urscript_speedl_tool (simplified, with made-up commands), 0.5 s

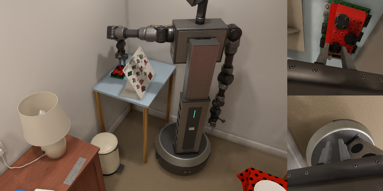R 628 1591 1443, 1 99 -16, -38 -15 -91, 20. L -202 1159 1870, 0 100 -1, -94 0 34, 31. Base. Camera 2042, 0 63 77, 100 0 0

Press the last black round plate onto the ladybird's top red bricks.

right: speedl(in_tool([0.000, 0.000, 0.000, 0.00, 0.00, 0.00]), a=5)
right: rq_move(210)
left: speedl(in_tool([0.014, 0.003, -0.052, 0.00, 0.00, 0.00]), a=5)
left: rq_move(182)
set_base([0.000, 0.000, 0.000])
